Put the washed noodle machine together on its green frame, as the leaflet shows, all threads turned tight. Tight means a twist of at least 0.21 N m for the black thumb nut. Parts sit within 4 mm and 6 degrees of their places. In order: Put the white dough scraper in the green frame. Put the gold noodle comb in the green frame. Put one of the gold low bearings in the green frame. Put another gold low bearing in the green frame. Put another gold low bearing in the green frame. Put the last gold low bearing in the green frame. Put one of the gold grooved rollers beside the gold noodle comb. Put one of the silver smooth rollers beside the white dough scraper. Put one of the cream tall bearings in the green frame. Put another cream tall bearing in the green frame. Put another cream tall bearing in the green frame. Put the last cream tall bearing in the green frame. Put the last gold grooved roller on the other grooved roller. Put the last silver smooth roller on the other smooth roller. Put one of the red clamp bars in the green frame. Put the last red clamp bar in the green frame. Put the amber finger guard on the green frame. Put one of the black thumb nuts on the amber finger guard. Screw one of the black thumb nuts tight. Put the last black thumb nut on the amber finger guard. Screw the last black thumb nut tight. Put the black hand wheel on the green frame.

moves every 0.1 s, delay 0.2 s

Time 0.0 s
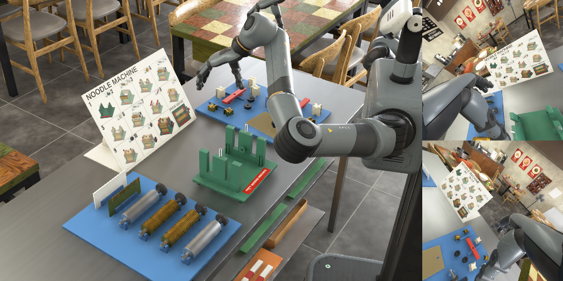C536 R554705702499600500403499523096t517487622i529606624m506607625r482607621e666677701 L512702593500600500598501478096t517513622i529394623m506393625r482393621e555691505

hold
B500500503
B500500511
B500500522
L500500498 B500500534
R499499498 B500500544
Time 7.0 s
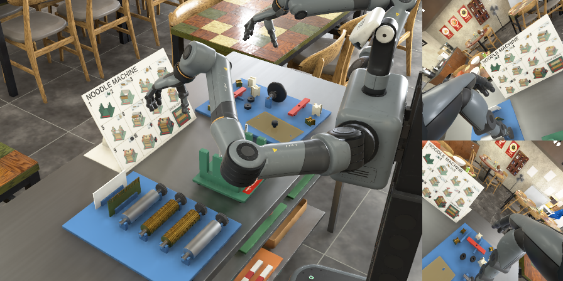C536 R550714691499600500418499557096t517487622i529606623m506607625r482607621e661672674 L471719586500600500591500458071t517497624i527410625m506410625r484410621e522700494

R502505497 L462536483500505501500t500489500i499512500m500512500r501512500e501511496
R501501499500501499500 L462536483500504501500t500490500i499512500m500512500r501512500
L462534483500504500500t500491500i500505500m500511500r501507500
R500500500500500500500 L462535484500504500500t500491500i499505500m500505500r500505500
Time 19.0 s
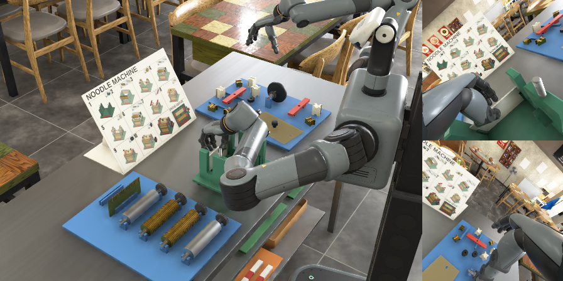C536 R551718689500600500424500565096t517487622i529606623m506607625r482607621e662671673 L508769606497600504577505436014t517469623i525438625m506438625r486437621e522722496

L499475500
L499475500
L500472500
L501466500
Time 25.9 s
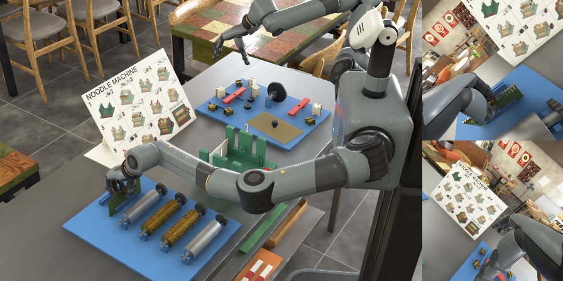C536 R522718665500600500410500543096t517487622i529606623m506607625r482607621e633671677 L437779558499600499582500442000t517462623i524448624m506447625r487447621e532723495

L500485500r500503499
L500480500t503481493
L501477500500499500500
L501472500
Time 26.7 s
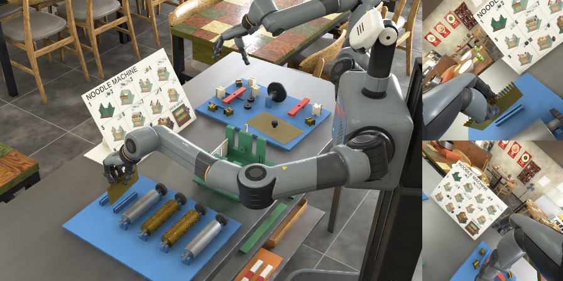C536 R522718665500600500410500543096t517487622i529606623m506607625r482607621e633671677 L437764558499600499582500443000t517462623i524447624m506448625r487449621e532718494

hold
hold
hold
R501498500 Le499495500
R501495500e500496500 L501500500e500494500
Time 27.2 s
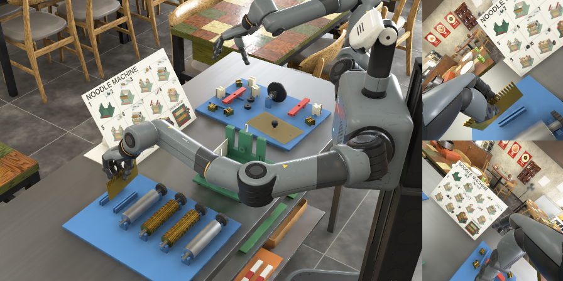C536 R521718665500600500410500543096t517487622i529606623m506607625r482607621e633671677 L437760558499600499582500443000t517462623i524447624m506448625r487449621e531716494

R500490500e500490500 Le500494500
R500487500e499485500 Le500493501
R501485500e500484500 Le500491501
R501484499e500484500 L500499500e500491501
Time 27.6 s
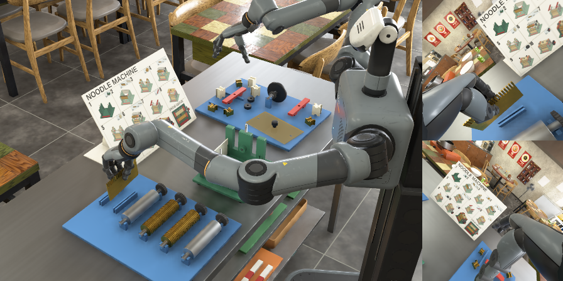C536 R521715665500600500410500543096t517487622i529606623m506607625r482607621e633669677 L437760558500600499582500443000t517462623i524447624m506448625r487449621e531714494

R501486500e500486500 Le500492501
R500490500e500490500 Le500494501
R500495500e500495500
hold
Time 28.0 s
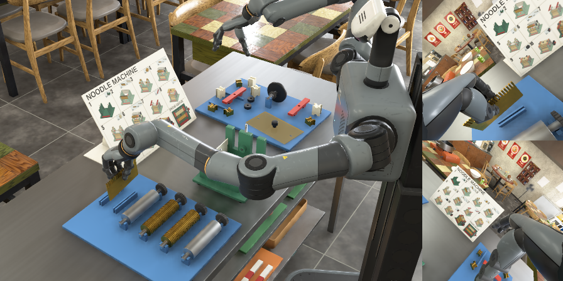C536 R522709665500600500410500543096t517487622i529606623m506607625r482607621e633662677 L436760558500600499582500443000t517462623i524447624m506448625r487449621e532710494

hold
hold
L501495500
L501484500
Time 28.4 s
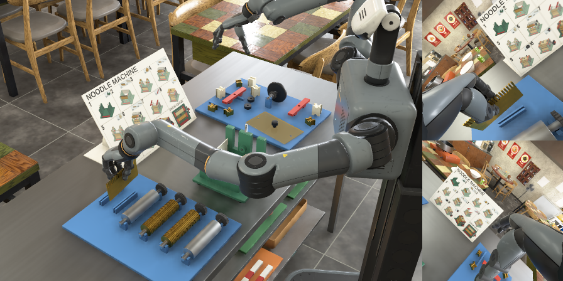C536 R521708665500600500410500543096t517487622i529606623m506607625r482607621e633661677 L436761558500600499582500443000t517462623i524447624m506448625r487449621e532709494

L500470500
L501457500
L505451501
L519457505
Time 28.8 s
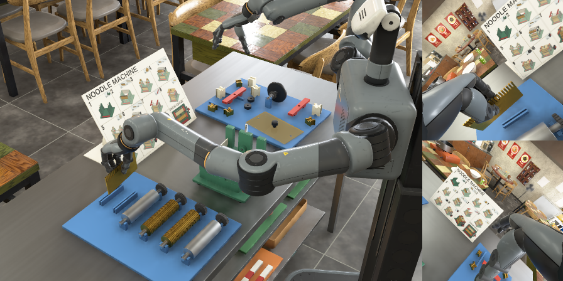C536 R521708665500600500410500543096t517487622i529606623m506607625r482607621e633661677 L436752558499600499582500443000t517462623i524447624m506448625r487449621e532707494

L534468510500499499500e507485477
L544480513500498499500e509490474
L549489515500498500500e510495475
L552495516500498499500e510496478
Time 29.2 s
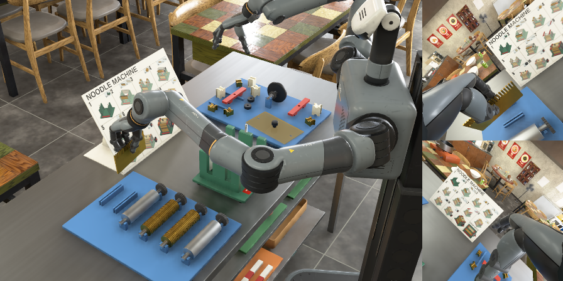C536 R521708665500600500410500543096t517487622i529606623m506607625r482607621e633661677 L447735561499600500583500444000t517462623i524447624m506448625r487449621e533699488

L552495516500497499500e509495482
L551494516e507496487
L551494516500498499500m500507496r500501500e506495489
L552495515500498499500
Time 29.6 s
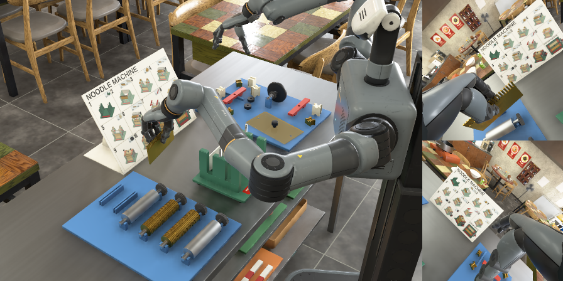C536 R521708665500600500410500543096t517487622i529606623m506607625r482607621e633661677 L469732568499600500585501447000t517462623i524447624m506448625r487449621e537697478

L552495515500498499500
L552494516500498499500
L551494516500497499500
L551494516
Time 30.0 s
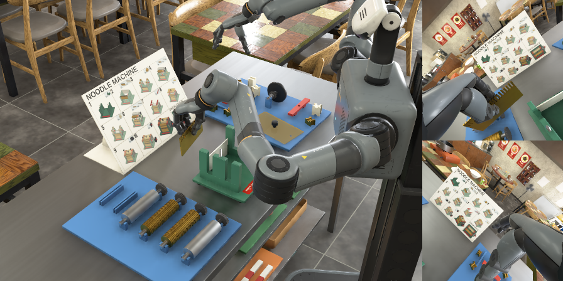C536 R522708665500600500410500543096t517487622i529606623m506607625r482607621e633660677 L492730574499600500586501450000t517462623i524447624m506448625r487449621e539695474

L551494516500498499500e495492510
L552494516500498499500
L551495516500498499500
L548504515500498500500
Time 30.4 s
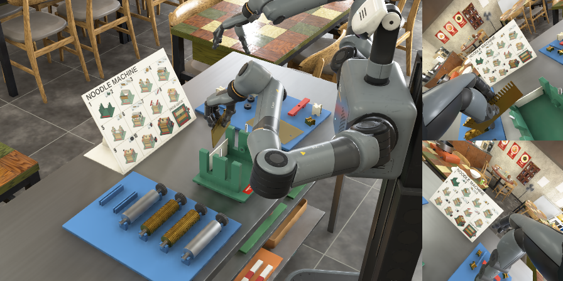C536 R521708665500600500410500543096t517487622i529606623m506607625r482607621e633660677 L514727581499600501588501453000t517462623i524447624m506448625r487449621e538693477

L543515513500498500500
L529528509e491529519
L513535504e496551513
L504532501e501543505
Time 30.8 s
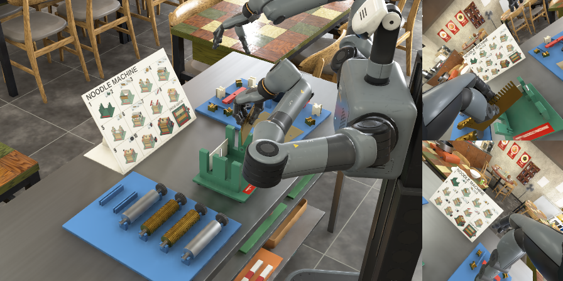C536 R522708665500600500410500543096t517487622i529606623m506607625r482607621e633660677 L534731587499600501590502456000t517462623i524447624m506449625r487449621e534693485

L501524500e502520500
L501513500
L501503500
hold
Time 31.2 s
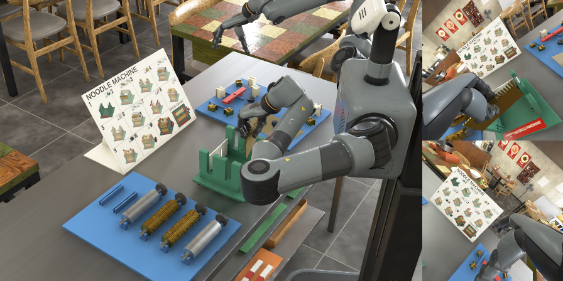C536 R521708665500600500410500543096t517487622i529606623m506607625r482607621e633660677 L536744588499600501590501456000t517462623i524447624m506449625r487449621e533709488

hold
L500503500500500504500e501513503
L500508501500500507500e503527507
L501517501500500505500e504525503
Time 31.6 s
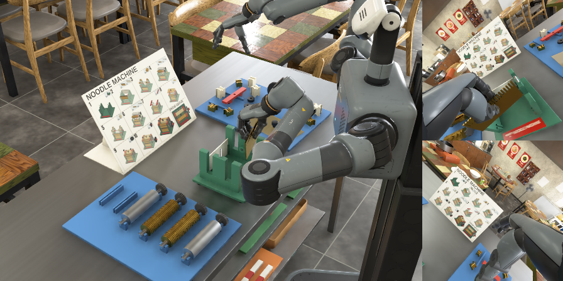C536 R522708665500600500410500543096t517487622i529606623m506607625r482607621e633661677 L535744588498600501590502456000t517462623i524447624m506449625r487449621e534710488

L501525500e505517498
L500528500500502501500e505511493
L500527499501505500500e507509491
L500521499501509500500e507505486
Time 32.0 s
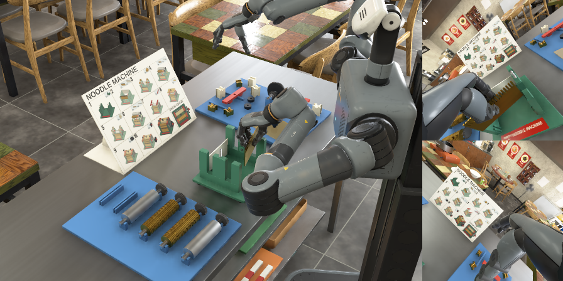C536 R522708665500600500410500543096t517487622i529606623m506607625r482607621e633661677 L535753588492600501589507455000t517462623i524447624m506449625r487449621e535719489

L500515499500513500500e506499484
L501510499500513500500e505496485
L501506500500510500500
hold
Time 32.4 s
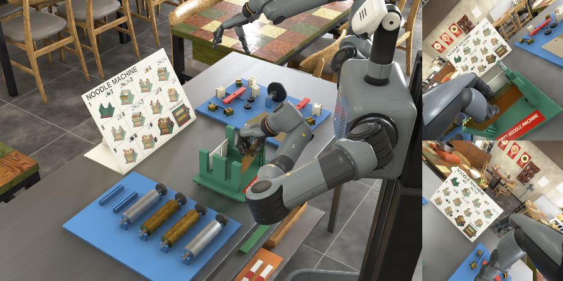C536 R522708665500600500410500543096t517487622i529606623m506607625r482607621e633660677 L535762588492600502581508442000t517462623i524447624m506449625r487449621e538721484

hold
hold
L500500500501500500500t502481492
L499502500
L499505500
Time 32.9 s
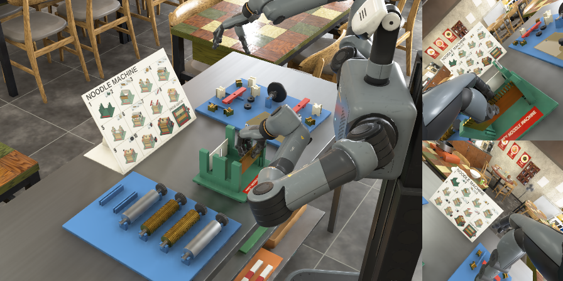C536 R522708665500600500410500543096t517487622i529606623m506607625r482607621e633661677 L535763588492600502577507437000t517462623i524447624m506449625r487449621e539721481

L500507500
L500509500
L500510500
L501511500
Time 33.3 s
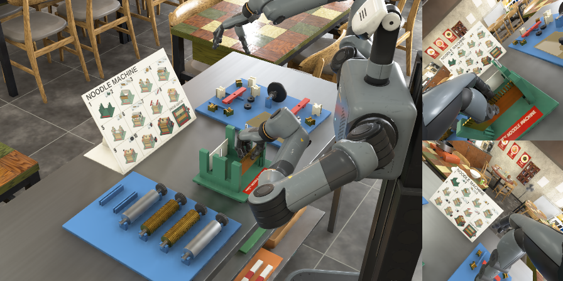C536 R522708665500600500410500543096t517487622i529606623m506607625r482607621e633661677 L535766588492600503577508437000t517461623i524447624m506448625r487449621e540722481

L500513500
L500513500
L501513500
L500510500
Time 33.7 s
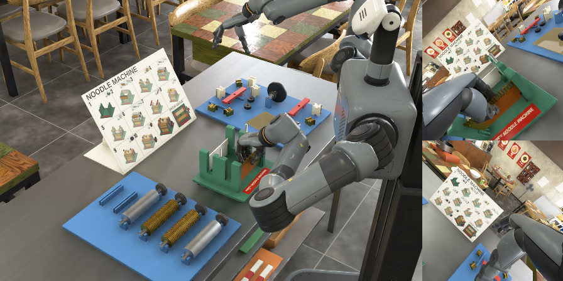C536 R522708665500600500410500543096t517487622i529606623m506607625r482607621e633661677 L535771588492600503577508437000t517461623i524447624m506448625r487449621e541725481

L500507500
L500504500
hold
hold
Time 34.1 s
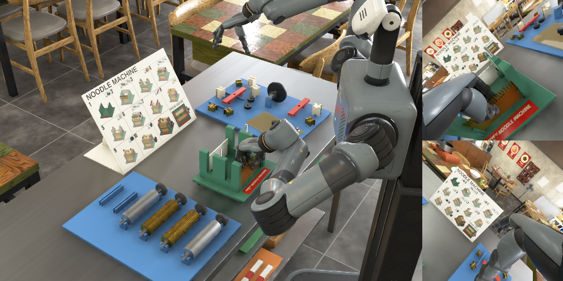C536 R522708665500600500410500543096t517487622i529606623m506607625r482607621e633661677 L535776588492600503577508437000t517462623i524447624m506448625r487449621e542727481

hold
Lt501490497i500505498m500504498
Lt500501500i500501500m500501500r500501500
Li500499500m500499500r500499500
Lt500501500i500498500m500498500r500498500
Lt500501500i500498500m500497500r500497500
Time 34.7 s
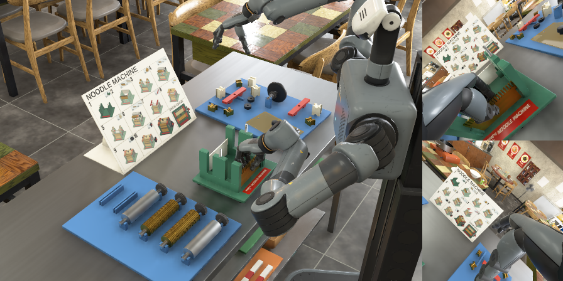C536 R522708665500600500410500543096t517487622i529606623m506607625r482607621e633661677 L535776588492600503577508437000t517463623i524446625m506448625r487449621e542728481

Lt500502500i500497500m500497500r500496500
Lt500507500i501493500m500491500r499492500
Lt500506500m500492499r499491500
Lt500503500
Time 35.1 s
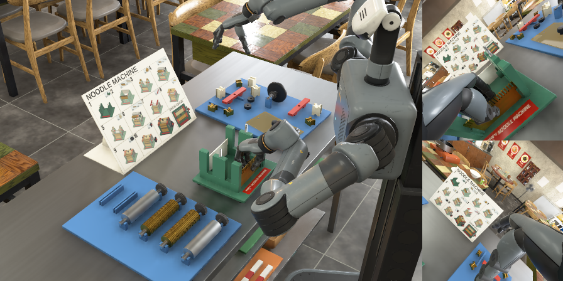C536 R522708665500600500410500543096t517487622i529606623m506607625r482607621e633661677 L535776588492600503577508437004t517465623i524444625m506445625r487446621e542728481

hold
R498503506500499500500t500505501i499495501m500494500r500495500 L500495500t500499500e498495500
R493509517500496500500t500511502i499489501m500489500r501489500 L501484500e496490500
R487517528500494500500i499489501m500488500r501488500 L501477500e495488500
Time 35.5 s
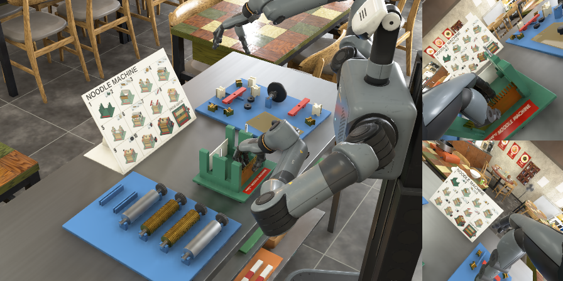C536 R522708665500600500410500543096t517487622i529606623m506607625r482607621e633661677 L535776588492600503577508437016t517470623i525438625m506438624r486438621e542728481

R483523536500492500500t500512500i499488500m500488500r501489500 L501475500e495487500
R481525541500491500500t500511500i499488500m500488500r501488500 L500474500
R481525543500491501500t500510500i499489500m500488500r501488500 L499474500
R483526543500491501500t500512500i499489500m500488500r501488500 L500475500
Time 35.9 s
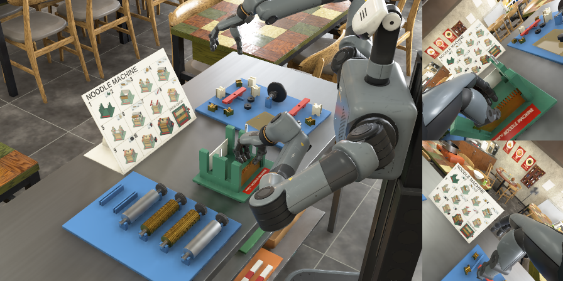C536 R517714676500600500407500535078t517499624i528593625m506594625r483594621e630663680 L536767588492600503577508437015t517469623i525438625m506437624r486437621e540723481

R485526543500491500500t500512500i499488500m500488500r501488500 L501473502500501500500e501512505
R490527543500490500500t500510500i499489500m500489500r501489500 L500467501e513550514
R497528544500490501500t500509500i500495500m500495500r500495500 L497460498e518562525
R505528544501490501500t500502500i500497500m500496500r500497500 L491459490500501500500e518550525
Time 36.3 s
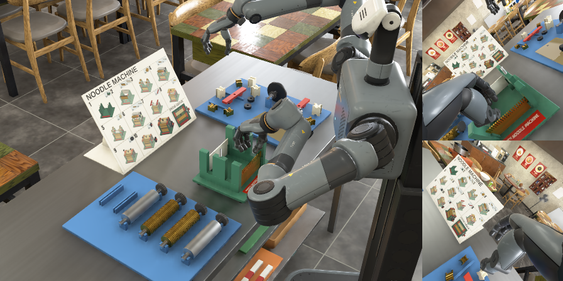C536 R509726695500600499402501522049t517513624i526578625m506579625r485579621e623671686 L536756588492600504577508437015t517469623i525438625m506437624r486437621e539722482

R512528542501490500500t500503500 L481465478499504500500e517533511
R518527539500490500500i500497500 L473474469499506500500e514514491
R524526537500490500500t500507498i500495499m500497499r500499500 L468481464499507500500e511501478
R527525536500491500500t500501500i500501500m500501500 L466484463499508500500
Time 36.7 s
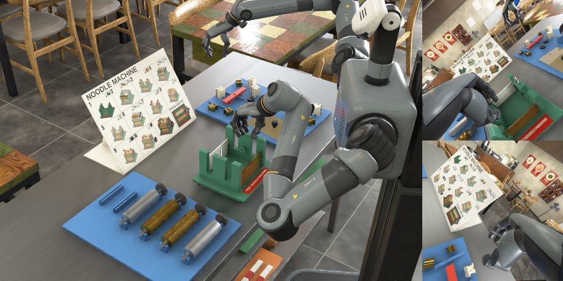C536 R511738715500600500400500507035t517520624i526572625m506572625r485573621e619676689 L531739584493600504575507434015t517469623i525438625m506437624r486437621e547743489

R529524536500491500500i500502500m500501500 L466485463500508499500
R530525535501491500500 L468485463500507499500
R529527533501491500500 L470485461499507500500
R523525527500492500500 L472485458499508500500
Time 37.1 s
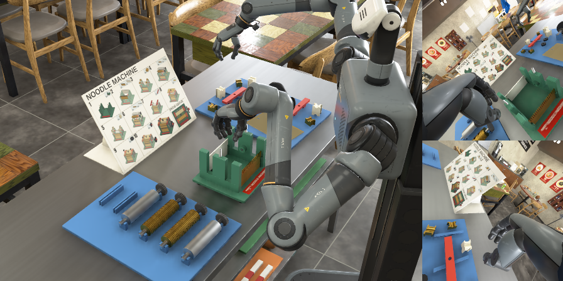C536 R522750731500600499400500492032t517523623i526571625m506571624r485572621e618679690 L517731567495600504567506426015t517469623i525438625m506437624r486437621e551743479

R515521518500495500500 L475485456499508499500
R508514509 L480485455499508499500
R503506503500499499500 L485485453499508499500e506487482
L489485451499508499500e509483477
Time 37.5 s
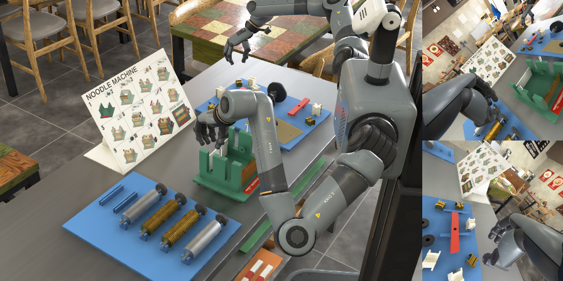C536 R532761743499600500402499481033t517522624i526571625m506572624r485572621e614685691 L505724549496600504557505418015t517469623i525438625m506437624r486437621e554739472

L493486450499508499500e512479473
L498487450498508499500e515477472
L502487450498508499500e519475472
L504487450499508499500e522474473
